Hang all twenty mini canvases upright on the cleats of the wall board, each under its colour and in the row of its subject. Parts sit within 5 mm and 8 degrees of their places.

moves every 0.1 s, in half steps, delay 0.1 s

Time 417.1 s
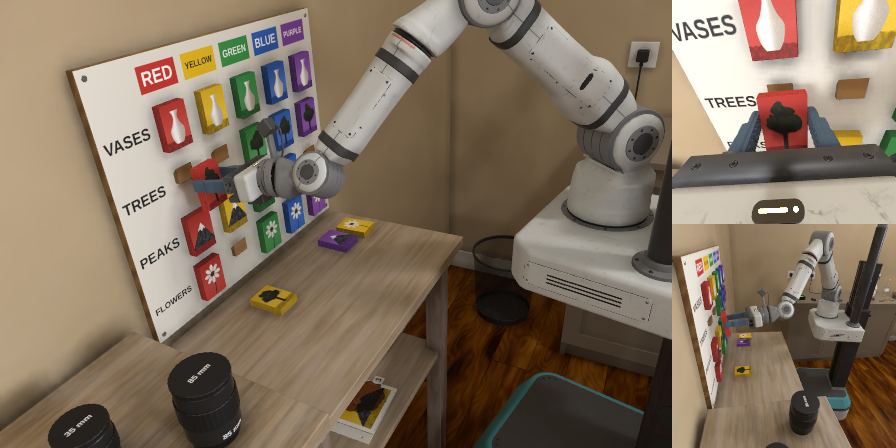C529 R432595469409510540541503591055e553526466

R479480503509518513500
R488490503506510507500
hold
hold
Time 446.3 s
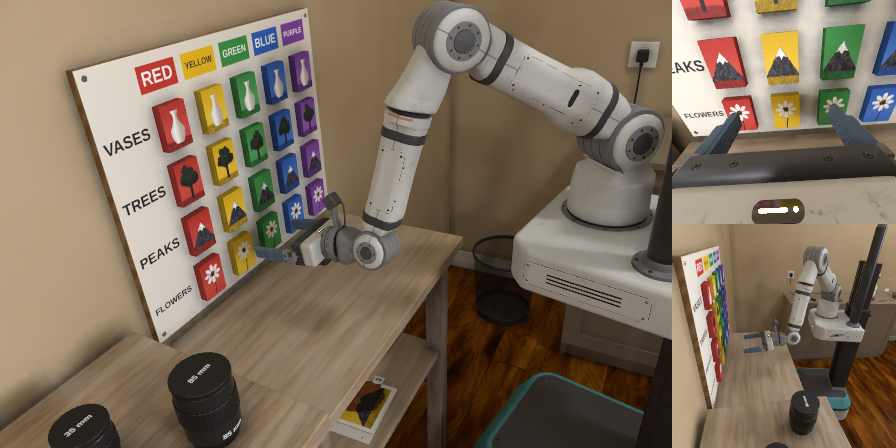C529 R457636482414514550550501587110e542541463

hold
hold
hold
hold
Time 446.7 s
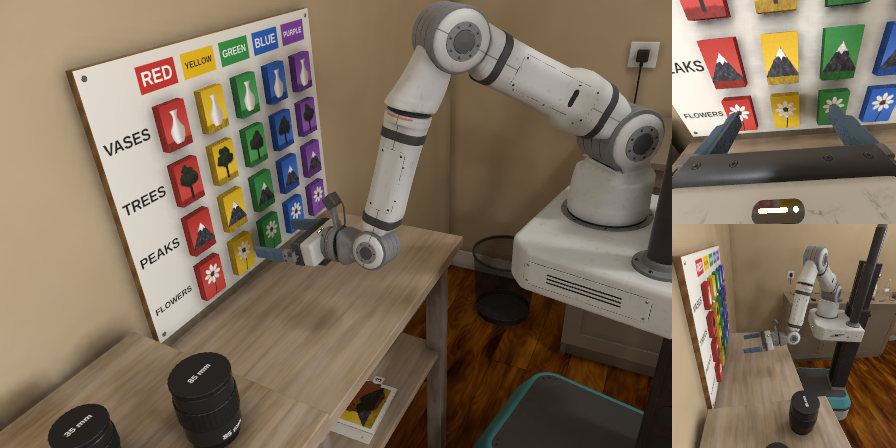C529 R457636482414514550550501587110e542541463

hold
hold
hold
hold
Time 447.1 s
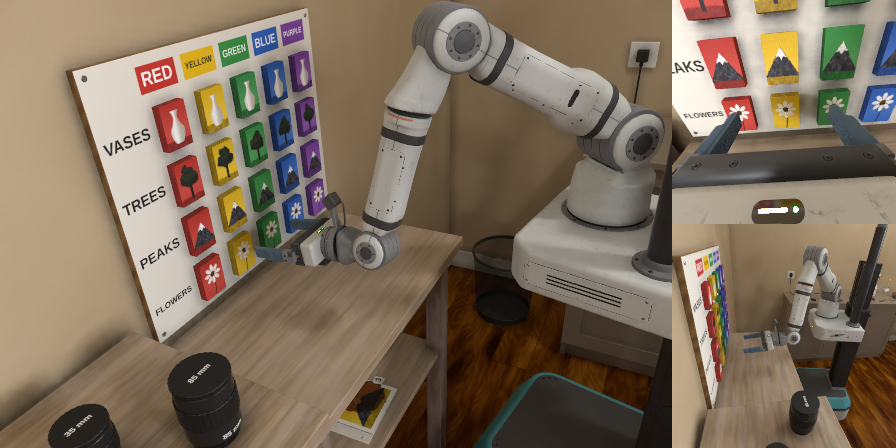C529 R457636482414514550550501587110e542541463

done
